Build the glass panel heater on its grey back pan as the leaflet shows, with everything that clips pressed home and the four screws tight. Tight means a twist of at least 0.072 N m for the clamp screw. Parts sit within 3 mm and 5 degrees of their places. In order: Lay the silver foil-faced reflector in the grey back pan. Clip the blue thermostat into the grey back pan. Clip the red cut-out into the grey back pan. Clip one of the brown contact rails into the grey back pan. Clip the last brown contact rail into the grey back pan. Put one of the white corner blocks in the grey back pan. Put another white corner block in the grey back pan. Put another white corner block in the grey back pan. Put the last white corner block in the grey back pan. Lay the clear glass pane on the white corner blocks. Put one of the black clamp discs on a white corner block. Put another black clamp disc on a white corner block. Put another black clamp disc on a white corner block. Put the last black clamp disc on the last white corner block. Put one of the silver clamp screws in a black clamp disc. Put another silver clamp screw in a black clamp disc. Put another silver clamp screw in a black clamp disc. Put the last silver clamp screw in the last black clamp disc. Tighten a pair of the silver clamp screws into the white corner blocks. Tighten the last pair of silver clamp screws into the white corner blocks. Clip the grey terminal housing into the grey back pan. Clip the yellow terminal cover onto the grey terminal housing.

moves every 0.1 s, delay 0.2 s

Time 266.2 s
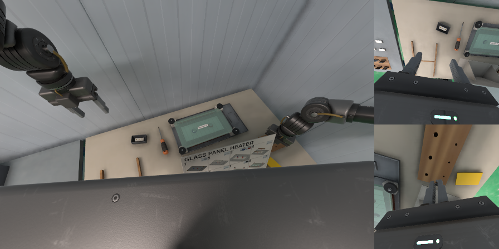C560 R612664318500600500576500436007e648559286 L419593315500600500598500521070e367507288

R477476552
R473478550e470489542
R469480548
R465481547
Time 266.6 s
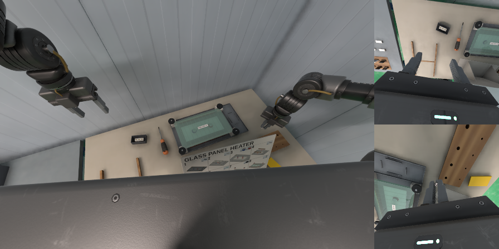C560 R605654338500600500576500436007e639556300 L419593315500600500598500521070e367507287

R462483545
R460483544501501500500
R459484543
R458485542
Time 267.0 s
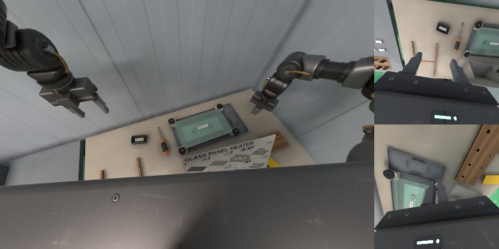C560 R592648356500600500576500435007e625553315 L419594315500600500598500521070e367507287

R458485543
R458485543e444487529
R461486540e446484526
R465487536e448487521
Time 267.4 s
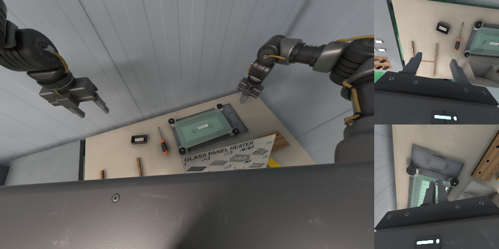C560 R576642373500600500576501435007e606550327 L419594315500600500598500521070e367507287

R470489529
R477491523
R485494516
R491496510
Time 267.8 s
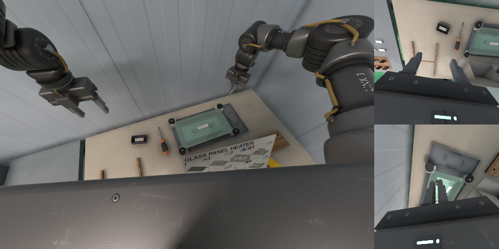C560 R564637386500600500576500435007e588547334 L419593315500600500598500521070e367507287

R496499505
R499500502500500501500
R500500500
hold
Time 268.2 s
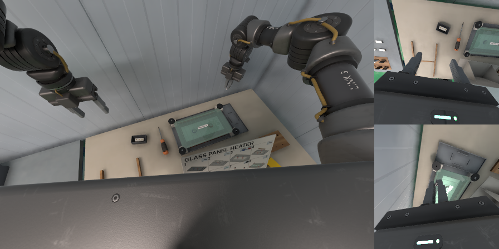C560 R560636390500600501576501435007e583547335 L419593315500600500598500521070e367507287

hold
R501501500 L500501500
R500506500e501506500 L500506500e500506500
R500513500e501513500 L500513500e500514500
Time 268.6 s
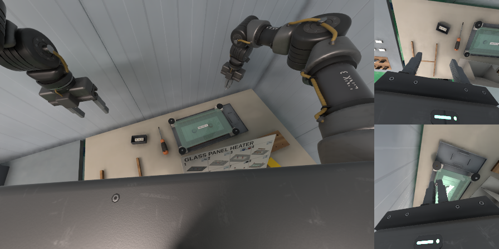C560 R560636390499600501576501435007e583547335 L419594315500600500598500521070e367507287

R500521499e501521500 L500521500e500521500
R501526500e500525500 L500526500e500525501
R500529500e500527500 L500529500e500527502
R500528500e499526500 L500528500e500526502
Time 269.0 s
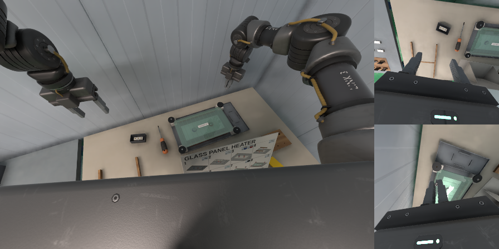C560 R560636390499600501576501435007e583548335 L419594315500600500598500521070e367507288

R500524500e500523500 L500523500e500523500
R500522500e500523500 L500522500e500523499
R500523500e500524500 L500523500e500524499
R500524499e500525500 L500525500e500525500
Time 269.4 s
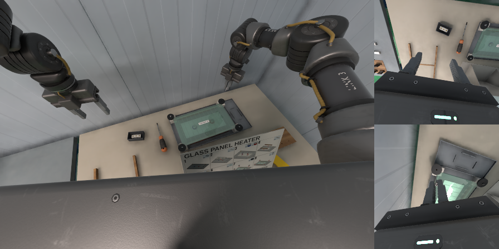C560 R560637390499600501576501435007e583548335 L419595315500600500598500521070e367508288

R500525500e500525500 L500525500e500525501
R500523500e500523500 L500523500e500523500
R500523500e500523500 L500522499e500523500
R500521500e500522500 L500521499e500522499
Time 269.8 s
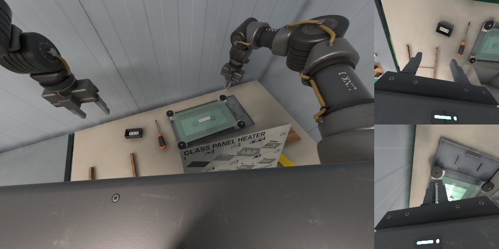C560 R560638390499600500576501435007e583548335 L419595315500600500598500521070e367508288

R500521500e500522500 L501521499e500522500
R500520500e501521500 L500520500e500521499
R500515500e501517500 L500515500e501517497
Le500510497
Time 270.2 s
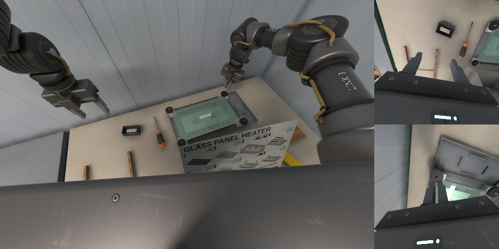C560 R560637390499600501576501435007e583548335 L419595315500600500598500521070e367508288

hold
R500499499
hold
L500501500
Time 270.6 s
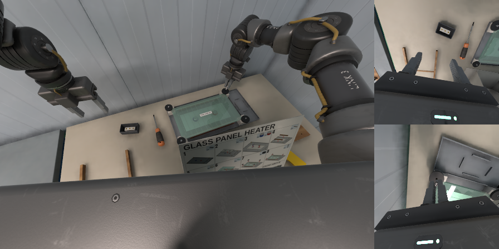C560 R560635390499600501576501435007e583547335 L419593315500600500598500521070e367507287

hold
hold
hold
hold
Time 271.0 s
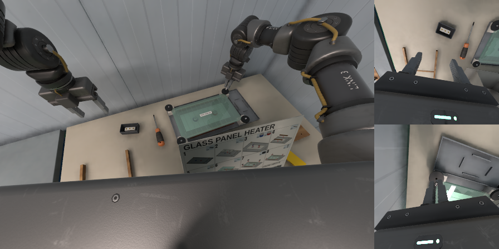C560 R560636389499600501576501435007e583547335 L419593315500600500598500521070e367507287

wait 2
R500503500
R499505500
R499507500
R499507500
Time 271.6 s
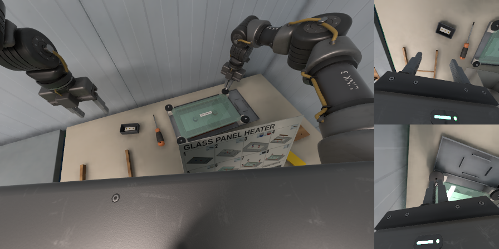C560 R560636390499600501576501435007e583548335 L419593315500600500598500521070e367507287

R500506500
R500504500
R500502500
hold
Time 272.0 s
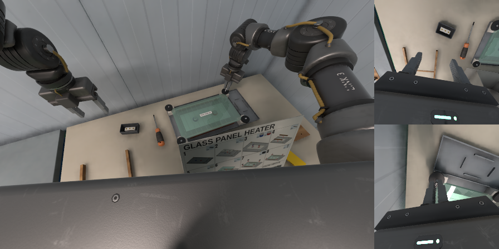C560 R560639390499600501576501435007e582549335 L419593315500600500598500521070e367507287

hold
R500500500
hold
R500502500
R500504500
R500507500
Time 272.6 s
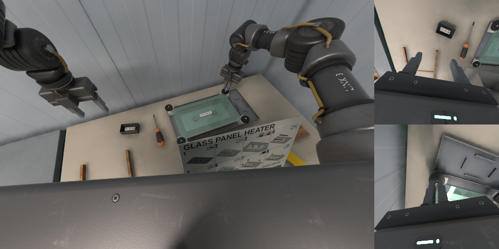C560 R560639390499600501576501435007e582549335 L419593315500600500598500521070e367507287

R501508500
R501507500
R500505500
R500503500
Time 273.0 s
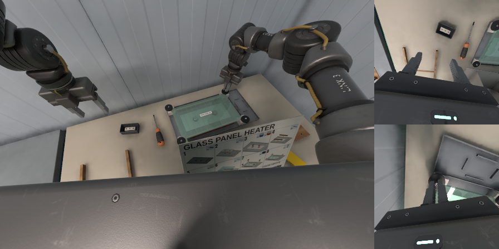C560 R560642390499600500576501435007e582551336 L419593315500600500598500521070e367507287

R500502500
hold
hold
R500502500500500500511
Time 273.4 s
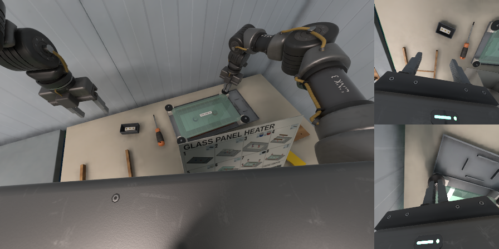C560 R560642390499600501576501435007e582552336 L419593315500600500598500521070e367507288

hold
hold
hold
R500498500 L501500500500499500460
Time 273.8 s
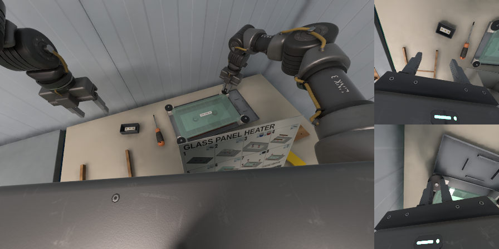C560 R560643390499600500576501435018e582552336 L419593315500600500598500521070e367507287

R500496499 L502501501500498500460
R500492499500499500500 L505504504500494500460
R500490500 L508507507500488500460
R501489499500496500500 L513511511500481500467
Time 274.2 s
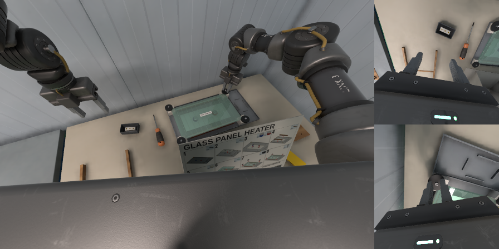C560 R560642390499600501576501435018e582551336 L420594316500600500597500524053e368507288

R502491497500492500500 L519515515500474500500
R503493493500485500500 L523518519500468500500
R505497490500478500500 L526520521500464500500e526507530
R506500487500470499500 L528521522501462500500e528509530
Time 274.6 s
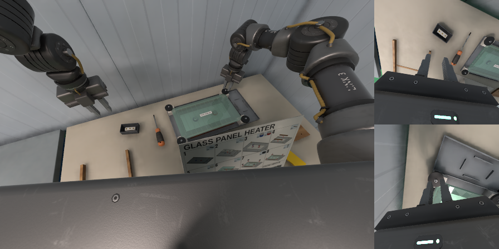C560 R561638389499600501582501443018e585548335 L426599321500600499585501553020e374509297

R507500486500465499500 L528522522501461500500e529511530
R507499485500462500500 L528523522500460500500e527514529
R506499486500461500500 L527522523500460500500
R505500489500460500500 L528523523500460500500
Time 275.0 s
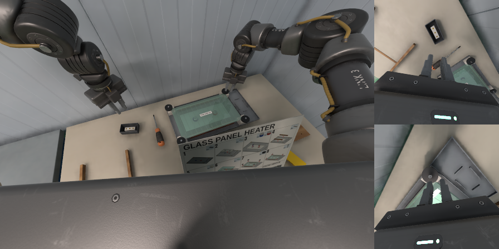C560 R563638383500600501599500483018e590544333 L437608329500600499549501587020e385513308

R503500493500460500500 L529522523501460500500
R502500497500460500500 L528522523501460500500
R499500500500460500500e499497500 L528522523501460500500
R498500503500460500500e497501501 L527523523501460500500
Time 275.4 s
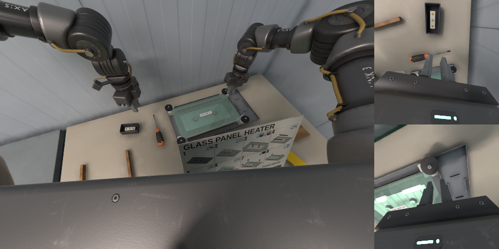C560 R564638380500600501594500535018e593540332 L448616338500600499498501600020e396521318

R498500505500460500500e495505502 L528523522501461499500
R497500507500460500500 L528522523501460499500
R495500509500460499500e488503504 L528522523500461500500e530522514
R495499511500461499500e485502504 L527522522500461500500e532522513
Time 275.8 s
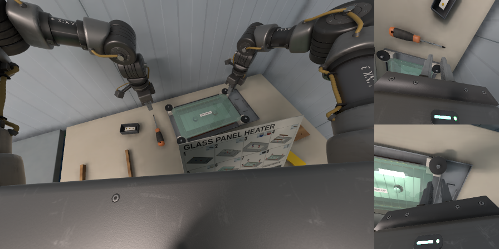C560 R564638382499600500563500578018e591541333 L458625346500600500448500585020e407530325

R495500511500462500500e486506504 L526521521500463500500
R495500511500465500500e486505504 L524519520501465500500
R495500511500468500500e487506504 L522517517501469500500
R496500509500474500500e487504503 L517514514501475500500
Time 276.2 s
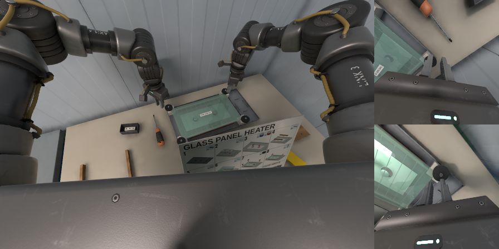C560 R562638386500600500518500598018e586543334 L469633354500600500413500550020e419538329

R496500507500481500500e488504502 L513510510500482500500
R497499505500487500500 L508507507500488500500
R498499503500492500500 L505503504501493500500
L502502502501496500500
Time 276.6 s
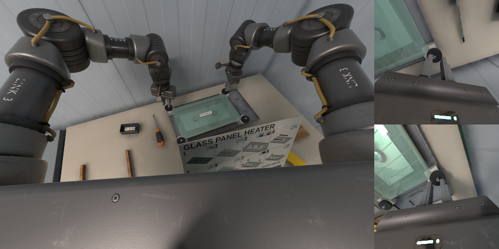C560 R560638389500600500490500599018e581544335 L474637359500600500403500525020e426543330

R500500500
hold
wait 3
R500500499500497500500 L500500500500499500500
R500501500500494500500 L500502500500497500500
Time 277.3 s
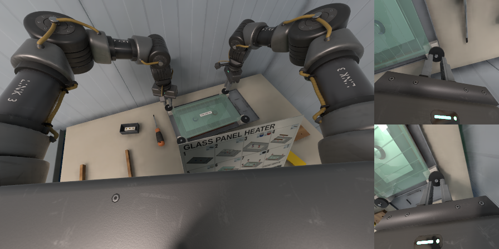C560 R560638390500600500487500599018e580544336 L475638359500600500402500521020e427544330

R500503500500489500500 L501504499500494499500
R499504500500485500500 L501505499499493499500
R499505500500483500500 L500506500499494500500
R500505500501485500500 L500506500500496500500
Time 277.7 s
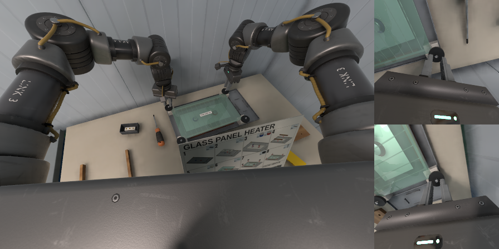C560 R560638390500600500477500597018e580544336 L475639359500600500401500516020e426546331

R500507500501490500500 L500506500
R500508499500495500500 L500506499
R500507500 L500506500
R500506500 L500505500
